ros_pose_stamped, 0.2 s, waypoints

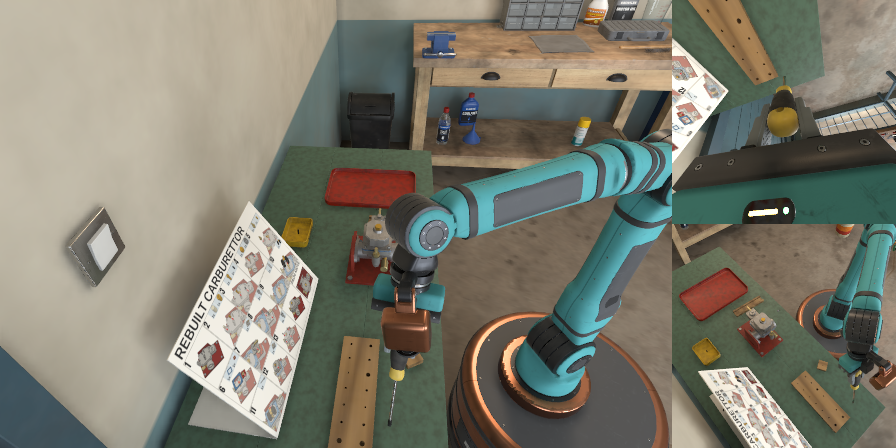R 420 453 235, -5 38 -92, -99 -12 0, 31. Camera 338 846 871, 33 -67 -66, -91 -41 -4
pose: {position: {x: 0.4204, y: 0.4529, z: 0.2351}, orientation: {x: -0.734, y: 0.650, z: 0.148, w: 0.130}}
gripper: {position: 0.0312}

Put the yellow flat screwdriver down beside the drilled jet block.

pose: {position: {x: 0.3854, y: 0.5042, z: 0.2034}, orientation: {x: -0.699, y: 0.675, z: 0.169, w: 0.163}}
gripper: {position: 0.0217}
